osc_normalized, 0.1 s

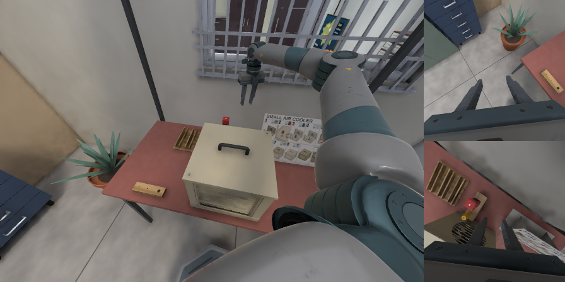R 678 -562 340, 1 0 -100, -25 -97 -1, 41. L 459 484 374, 38 18 -91, 42 -91 0, 69. Base. Camera 123 -39 776, 61 -33 -72, -47 -88 0

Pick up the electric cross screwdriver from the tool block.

[0.050, 0.097, -0.082, 0.001, 0.001, -0.105, 0.14, 0.000, 0.000, 0.000, 0.000, 0.000, 0.000, -0.08, 0.000, 0.000, 0.000]
